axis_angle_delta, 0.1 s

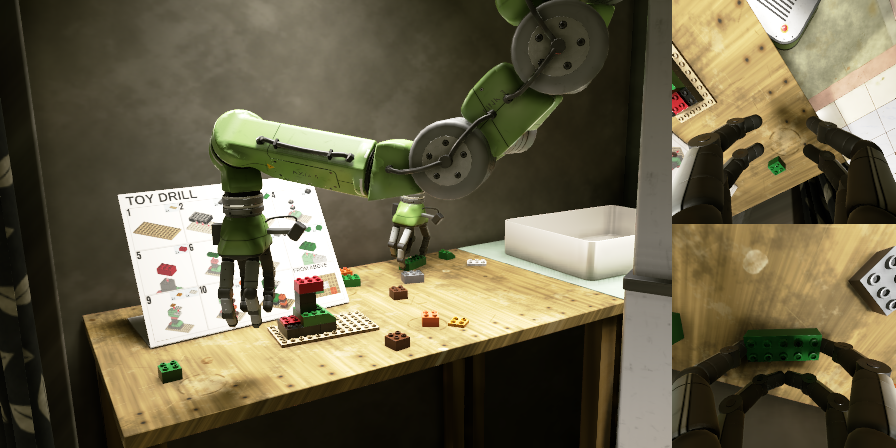R 570 -389 25, 12 1 -99, 2 100 1, 73, tips 19 -45 146, 18 44 146, -18 6 139, -18 -6 139. L 420 298 121, 0 0 -100, -50 86 0, 48, tips 18 32 146, 18 -32 147, -18 -31 147, -18 31 146. Base. Camera -233 901 427, 61 -77 -20, -79 -62 -4

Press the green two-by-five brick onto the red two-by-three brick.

right position: -0.2 0.9 1.9; rotation: -0.28 0.07 -0.96 0.8; gripper: 5.8; thumb: 0.0 2.3 -0.3; index: 0.0 -3.4 -0.6; middle: 0.0 -0.1 0.1; ring: 0.0 0.0 0.1
left position: 0.0 0.0 0.0; rotation: -1.00 -0.04 -0.04 0.1; gripper: 4.8; thumb: 0.0 0.0 0.0; index: 0.0 0.0 0.0; middle: 0.0 0.1 -0.1; ring: 0.0 0.0 0.0
base: 0.0 0.0 0.0
